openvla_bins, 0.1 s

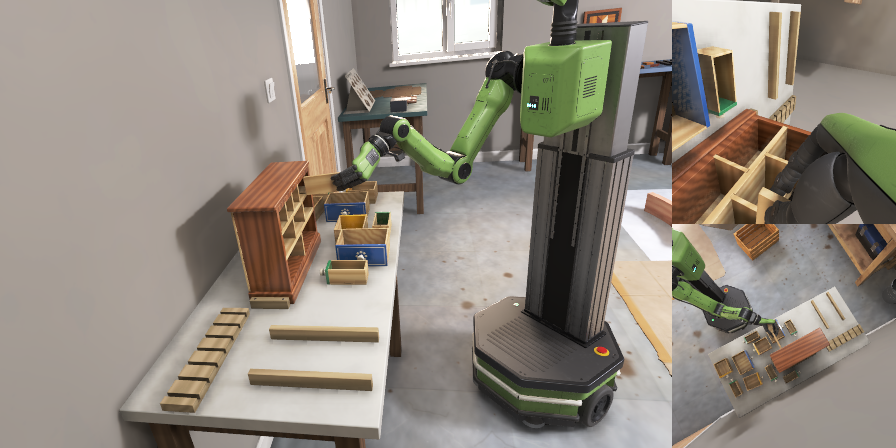R 11 -111 1270, -79 45 42, -11 57 -82, 1, tips 16 34 125, 21 51 126, 2 49 125, -13 47 121. Base. Camera 663, -11 -90 -42

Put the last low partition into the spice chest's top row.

126 128 128 128 128 128 0 128 128 128 128 128 128 128 128 128 128 128 128 128 128 128
